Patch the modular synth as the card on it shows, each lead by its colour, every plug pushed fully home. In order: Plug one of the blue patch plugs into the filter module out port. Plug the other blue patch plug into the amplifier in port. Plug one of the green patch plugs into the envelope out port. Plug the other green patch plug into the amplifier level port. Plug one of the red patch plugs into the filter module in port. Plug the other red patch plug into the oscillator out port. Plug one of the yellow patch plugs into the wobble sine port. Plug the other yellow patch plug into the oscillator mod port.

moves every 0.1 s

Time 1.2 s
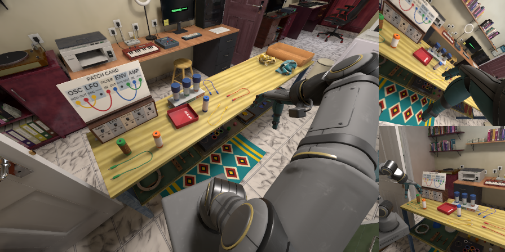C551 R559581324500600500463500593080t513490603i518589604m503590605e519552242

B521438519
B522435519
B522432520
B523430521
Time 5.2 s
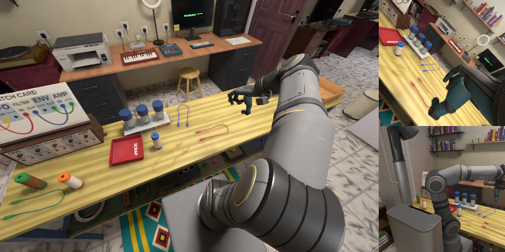C551 R543593343493600494444501583025t514512591i514564591m505536563e527548255

R468541539497485506500t501509499i501495500
R470544537496485505500t500503499i500495500
R471545536496485505500
R472546535496486505500i500497500
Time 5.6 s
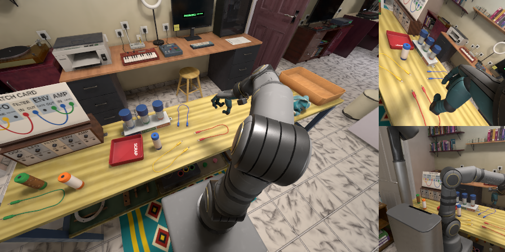C551 R531609357488598487429501570017t514517590i514558591m505536563e529547273

R473547534496486505500t500502500
R473548534496485504500t500503500
R472547535496485504500t500504500
R471547535495485504500t500501500i500497499m500500499
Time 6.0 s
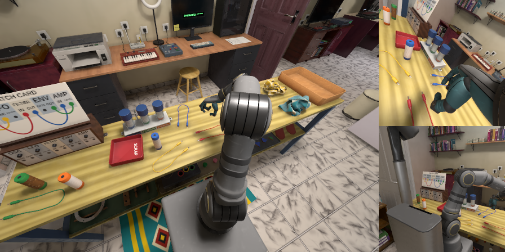C551 R522624368486597479418500557014t514520590i514557591m505536563e528552296

R471546535495486503500t500499500i500500501
R471545535495486503500t500501500i500499500
R470544536495485503500i500501500
R470542536495485503500i500501500
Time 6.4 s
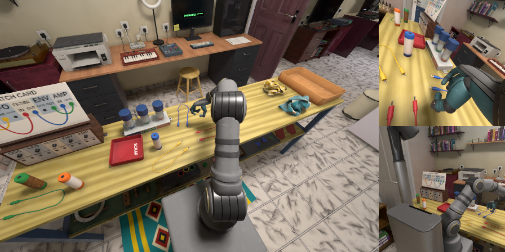C551 R510643382487594468407500538012t514521590i514556591m505536562e527567317

R470541536495486502500
R474536532495488502500
R478530527496490501500
R486519518498493501500
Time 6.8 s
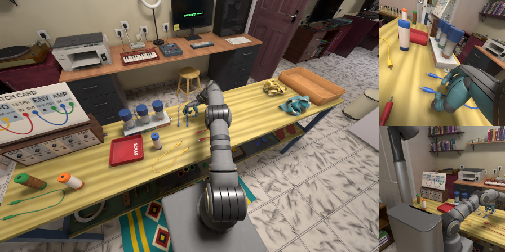C551 R500656393491591460403500523012t514522590i514557592m505536562e525592332

hold
hold
R500499500
hold
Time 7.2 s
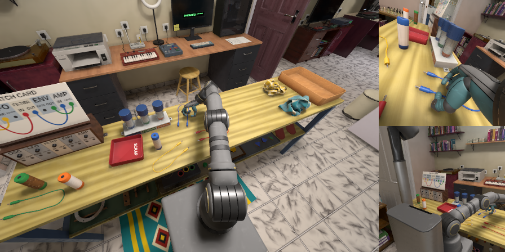C551 R499658394491591460402500521012t514522590i514557592m505536562e525600334

hold
R498505496
R495514489
R494521484
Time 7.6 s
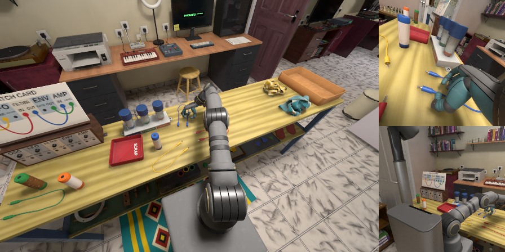C551 R498661392491591460402500521012t514522590i514557592m505536562e525597333

R494523484500499500500
R497520489
R499516493
R500510497
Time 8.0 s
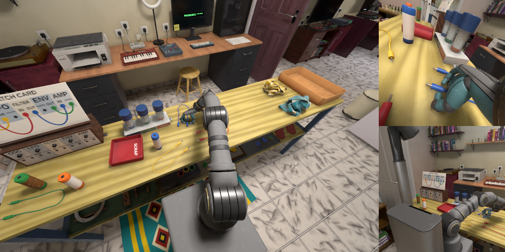C551 R497668388491591460402500520012t514522590i514557592m505536562e524595332

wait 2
Ri500499500
Rt501505500i501495500
hold
Ri500495500
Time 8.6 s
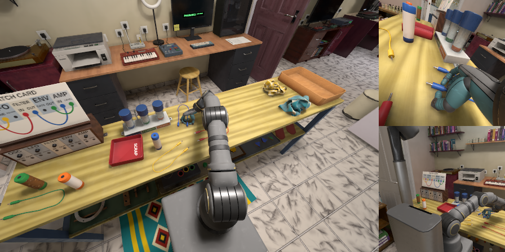C551 R497669388491591460402500520007t515525590i515553591m505536562e523595333

Ri500495500
Ri500495500
Rt500502500i501495500
Rt499499500i500499500
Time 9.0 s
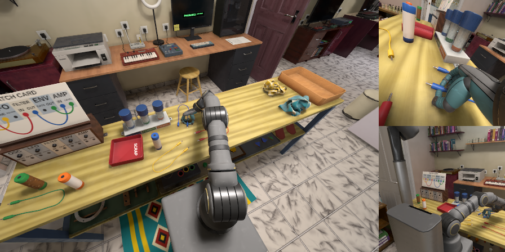C551 R497669388491591460402500521003t515526590i515548592m505536562e523595333

Rt500503499i501497498m500500499
Rt500506497i501494496m500500497
Rt501508496i502493495
R500499500t501507497i501494497m500500497
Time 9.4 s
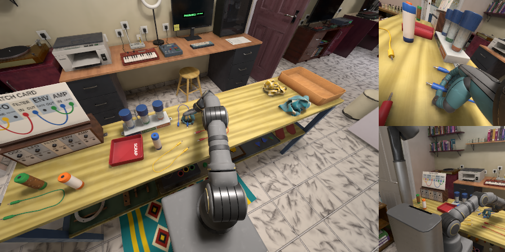C551 R497669388491591460402500521002t515527589i516547590m506536560e523595333

R500496500t500504499i500496499m500500497
R500489500t500503499i499497500
R500480500m500500497
R500472500
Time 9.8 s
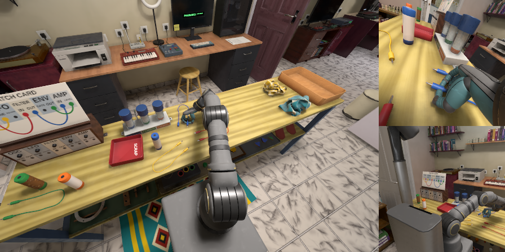C551 R497665388491591460402500521002t515527590i515548592m506536556e523593332

R500469500i501496498m500500498
R500475500
R500486500
Rm500501499
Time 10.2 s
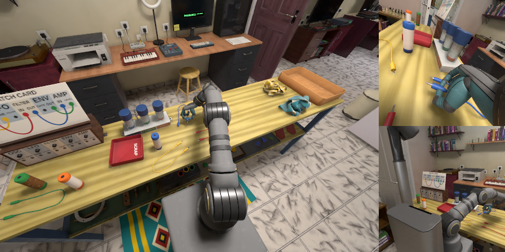C551 R497656388491591460402500521002t515527590i516548592m506536554e523588330

hold
hold
R496485496499504500500t501505498i501495497
R491469492498509500500
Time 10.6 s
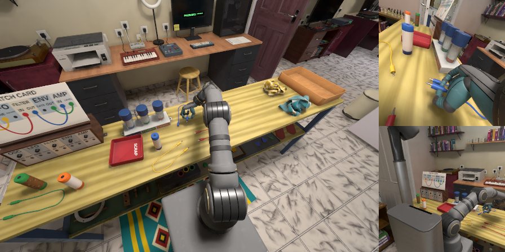C551 R496653387490591460403500523002t515527590i516547591m506537554e523587330

R485453488497514501500t501506498i501494497
R482446486496516501500t501507498m500501499
R481442486496517502500t501508497i501493496
R481441485496517502500t501509496i501491495
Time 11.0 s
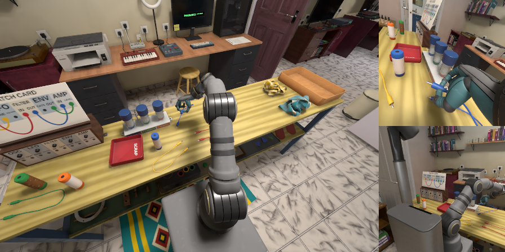C551 R489634382481589459410500543002t515528590i516547591m506538553e522571320

R481441485496517502500t501510495i502490494
R482441485496517502500t501512495i502489494
R481441485497518502500t501513493i502488493
R481441485497518503500
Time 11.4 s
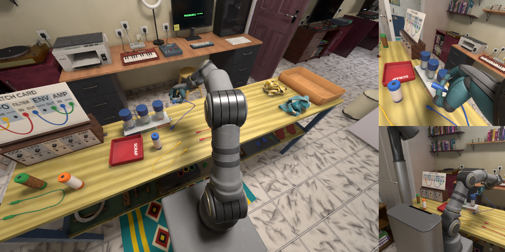C551 R481611376469587461422500562002t515528590i517547591m506538553e521558306

R481440485497517503500i501487492
R481441485497517503500t502513493
R482441485497517503500
R481441485497517503500
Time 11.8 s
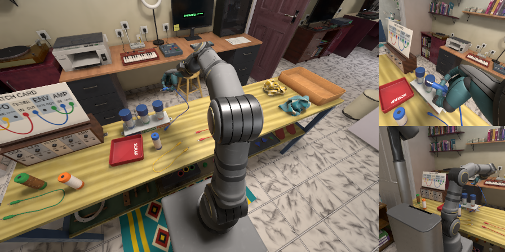C551 R474589371458584466438500578001t515528590i517546591m506538553e521551292

R481441485497517504500
R481441485498518504500
R481441485498518504500
R481441484498518504500
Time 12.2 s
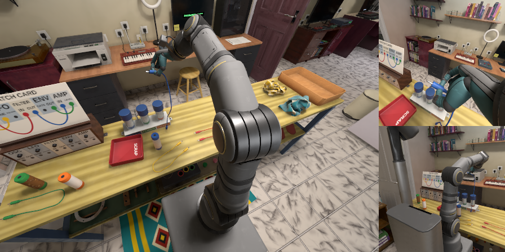C551 R466567365447581475457500590001t515528590i517546591m506538553e522548281

R481442485498517504500
R482442485499517504500
R483447487499516504500
R485453488499514503500
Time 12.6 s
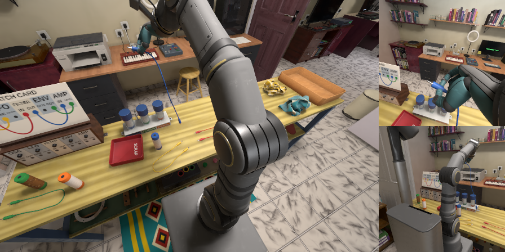C551 R459546360439578486477500597001t515528590i517546591m506538553e523547277

R488464491499511503500
R491474494499508502500
R496486497
hold
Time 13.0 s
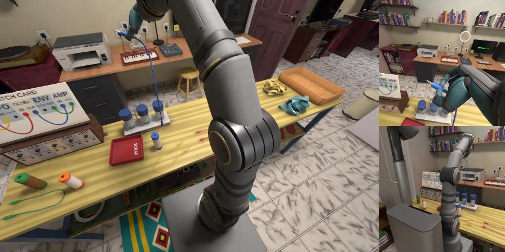C551 R456537358437577491486500599001t515528590i517546591m506538553e521548279

hold
Rt502510495i501492495
Rt502506497i500495498
hold
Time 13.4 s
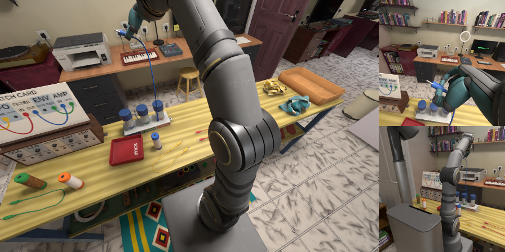C551 R456537358437577491486500599002t516528590i517547592m506538553e521548279

Rt501506497i499494497
hold
R501500502
hold
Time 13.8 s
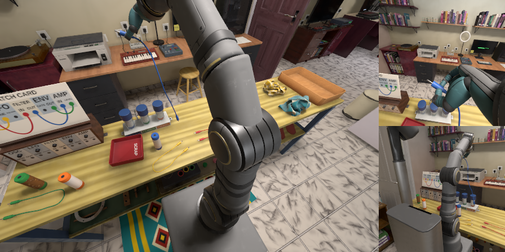C551 R456537358437577491486500599002t517528590i515547592m506538553e521548279

hold
hold
R500499501
hold
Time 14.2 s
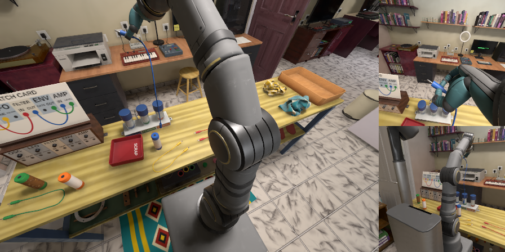C551 R456537358437577491486500599002t517528590i515547592m506538553e521548279

hold
hold
hold
hold
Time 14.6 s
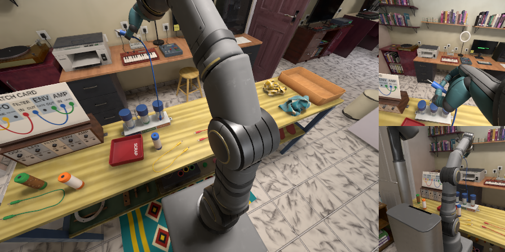C551 R456537358437577491486500599002t517528590i515547592m506538553e521548279

R501500501
hold
hold
hold
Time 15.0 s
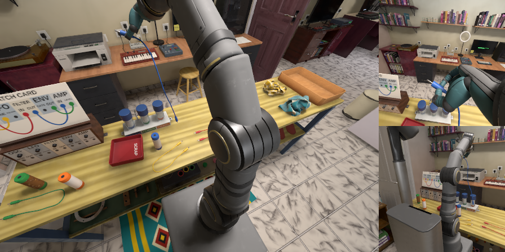C551 R456537358437577491486500599002t517528590i515547592m506538553e521548279

hold
hold
hold
B500504500
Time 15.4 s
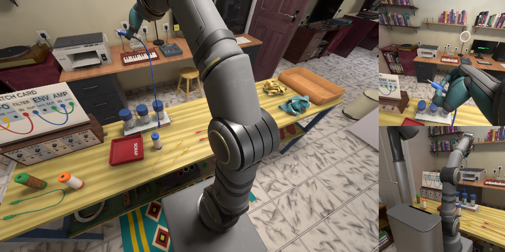C551 R456537358437577491486500599002t517528590i515547592m506538553e521548279

B500514501
B501526501
B501537502
B501546502
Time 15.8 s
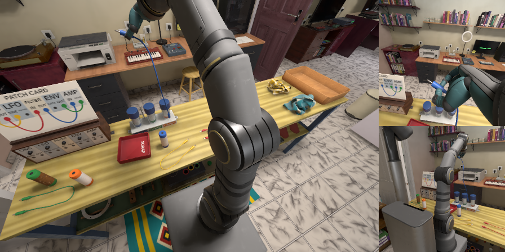C551 R456537358436577491486500599002t517528590i515547592m506538553e523548280

Rt499506497 B501554503
B501561503
B501566503
B501568503
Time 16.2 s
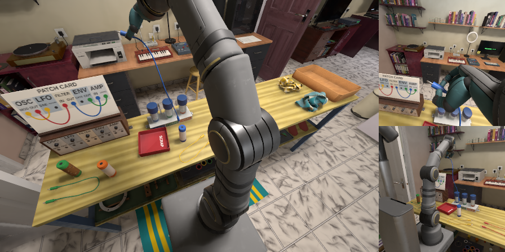C551 R456537358437577491486500599002t515528590i515547592m506538553e524548280

B501569503
B501568503
B501565503
B501559503
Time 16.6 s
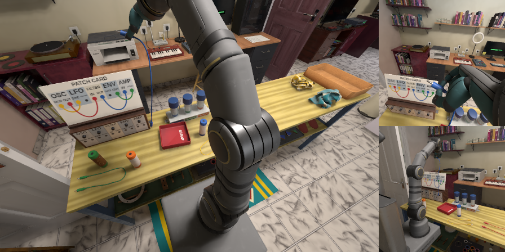C551 R457537358437577491486500599002t515528590i515547592m506538553e524548280

B501552502
B501544502
B501535502
B501524501
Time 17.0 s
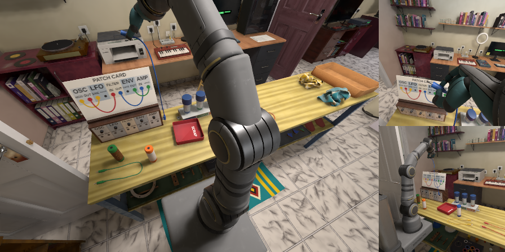C551 R457537358437577491486500599002t515528590i515547592m506538553e523548280

B500512500
hold
hold
hold
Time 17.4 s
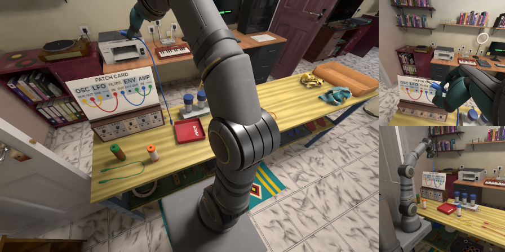C551 R457537358437577491486500599002t515528590i515547592m506538553e521548279

hold
hold
hold
hold
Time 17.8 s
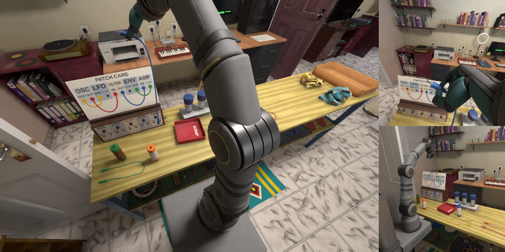C551 R456537358437577491486500599002t515528590i515547592m506538553e521548279

hold
hold
hold
hold
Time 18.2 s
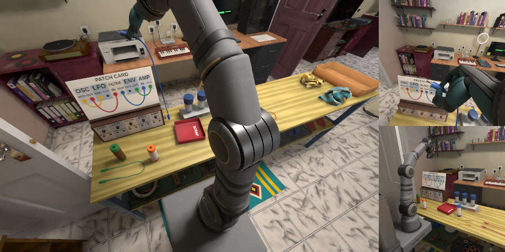C551 R456537358437577491486500599002t515528590i515547592m506538553e521548279

hold
hold
hold
hold
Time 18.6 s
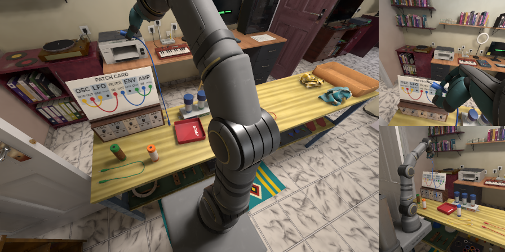C551 R456537358437577491486500599002t515528590i515547592m506538553e521548279

hold
hold
hold
hold
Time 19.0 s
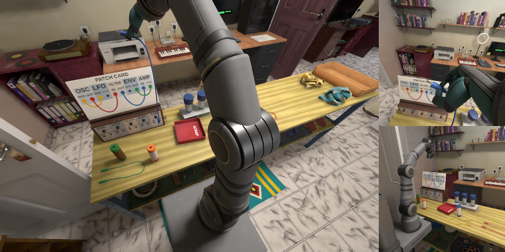C551 R456537358437577491486500599002t515528590i515547592m506538553e521548279

hold
hold
hold
hold
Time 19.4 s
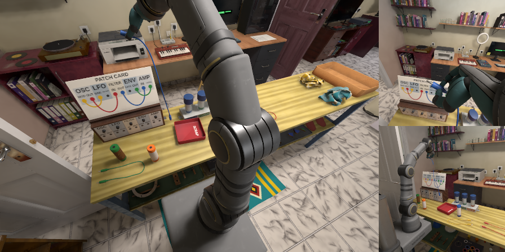C551 R456537358437577491486500599002t515528590i515547592m506538553e521548279

hold
hold
hold
hold
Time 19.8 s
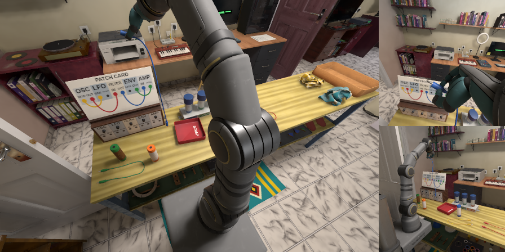C551 R456537358437577491486500599002t515528590i515547592m506538553e521548279

hold
hold
hold
hold
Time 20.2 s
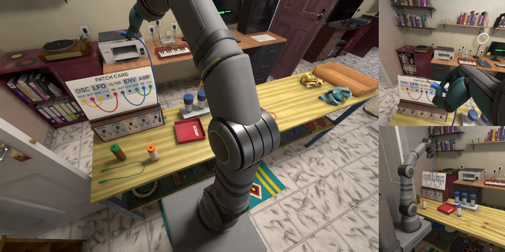C551 R456537358437577491486500599002t515528590i515547592m506538553e521548279

hold
hold
hold
hold
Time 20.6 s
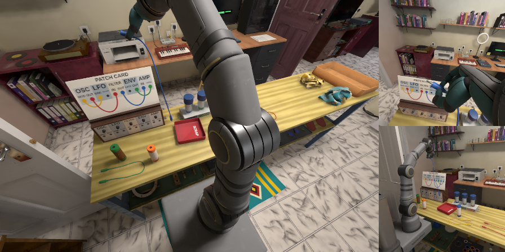C551 R456537358437577491486500599002t515528590i515547592m506538553e521548279

hold
hold
hold
hold
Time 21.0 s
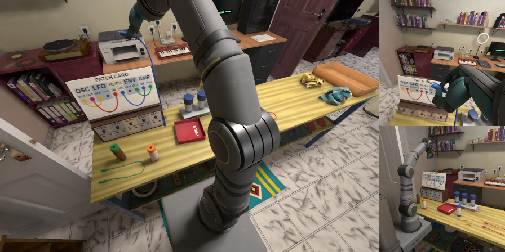C551 R456537358437577491486500599002t515528590i515547592m506538553e521548279

hold
hold
hold
hold
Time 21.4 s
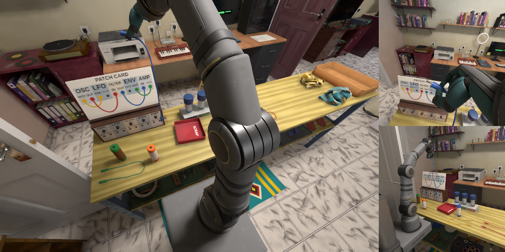C551 R456537358437577491486500599002t515528590i515547592m506538553e521548279

hold
hold
hold
hold
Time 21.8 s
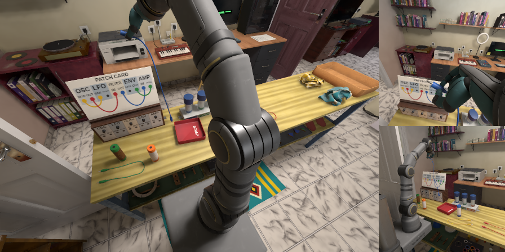C551 R456537358437577491486500599002t515528590i515547592m506538553e521548279

hold
hold
hold
hold
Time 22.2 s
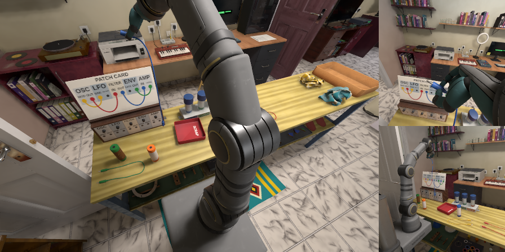C551 R456537358437577491486500599002t515528590i515547592m506538553e521548279

hold
hold
hold
hold
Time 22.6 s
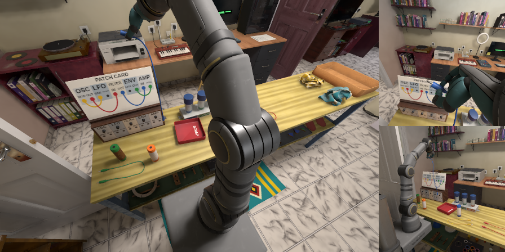C551 R456537358437577491486500599002t515528590i515547592m506538553e521548279

hold
hold
hold
hold
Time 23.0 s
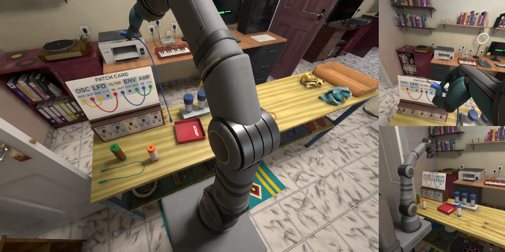C551 R456537358437577491486500599002t515528590i515547592m506538553e521548279

hold
hold
hold
hold
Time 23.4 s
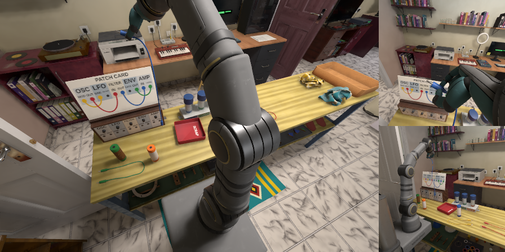C551 R456537358437577491486500599002t515528590i515547592m506538553e521548279

hold
hold
hold
hold
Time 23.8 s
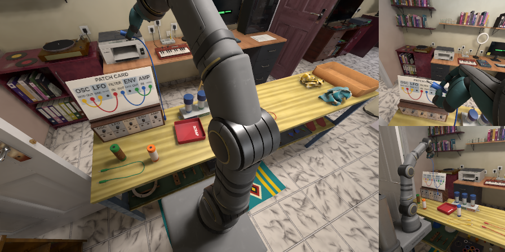C551 R456537358437577491486500599002t515528590i515547592m506538553e521548279

hold
R497514502
R493530503
R490546504
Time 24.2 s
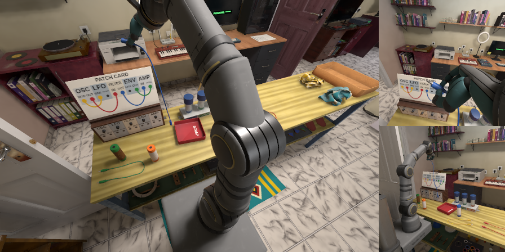C551 R455544359437577491486500599002t515528590i515547592m506538553e522547277

R488553505
R487558506t500506498i501493496
R487559506t500507498i502492495
R488558505500503499500t500508497i502491494
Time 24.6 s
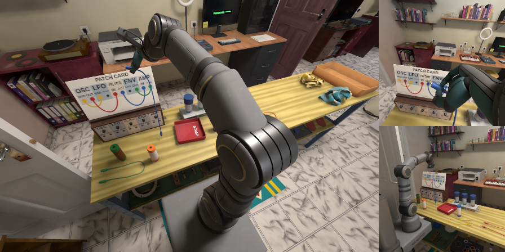C551 R450566361436577491486500599002t515528591i516547592m506538553e524547273

R490556504500507498500t501510495i502490493
R493554503500513496500t501509496i501491495
R496552503500517495500t501510495i501490494
R500549502500520495500t502512494i502489493
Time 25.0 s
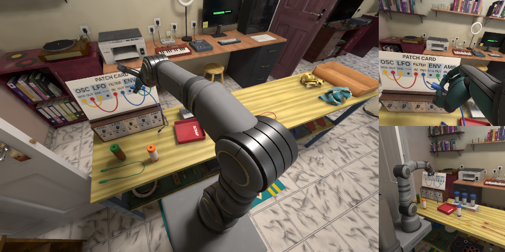C551 R447586362440580501503501600002t515528590i517546591m506538553e523547272

R503549502500520495500t502513494i502488492
R507548501500521494500t501512494i501489493
R511548502499521494500t501510495i502490494
R516545501499521494500t500506498i501494497
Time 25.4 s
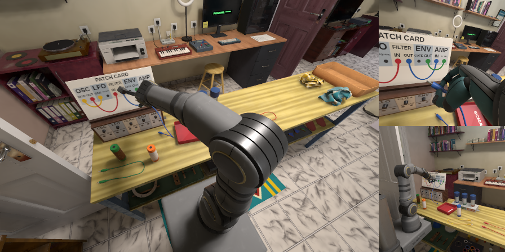C551 R450604363448584515529500596002t515528590i516546591m506538553e521547273

R520545501498521495500
R521544500498521495500
R520545500498521495500t501506497
R514546499497521495500
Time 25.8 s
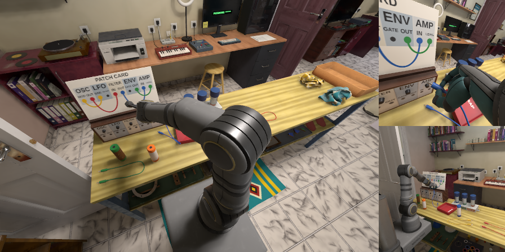C551 R458622363459588525553500585002t515527591i516546592m506538553e518548278

R505547497497521496500
R492546495497521496500
R483541495497519496500
R484527496497513497500
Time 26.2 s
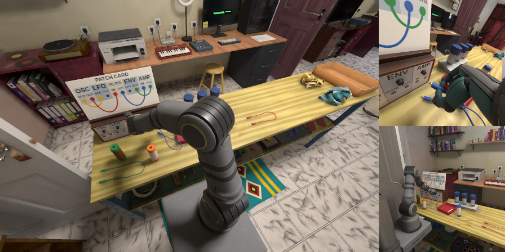C551 R455638361471591531573500569002t516527591i516546592m506538553e508553290

Rt500507497
hold
hold
hold
